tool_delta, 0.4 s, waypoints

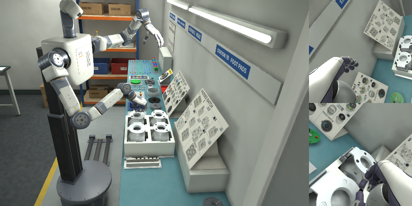R -63 739 1259, 4 100 1, 97 -4 26, 0, tips 17 35 107, 18 56 108, 6 44 71, -10 41 62, -21 40 56. L -5 357 1564, 0 100 0, -81 0 59, 96, tips 15 21 118, 21 -114 119, 4 -115 121, -13 -115 117, -28 -113 96. Base. Camera 929, 2 47 88, 100 -4 0

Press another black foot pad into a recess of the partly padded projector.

R533513522500500500499t500502499i500498499m500500501r500500501l500500501 L500500500500500500500t500500500i500499499m500499499r500501500l500500500 B500500500
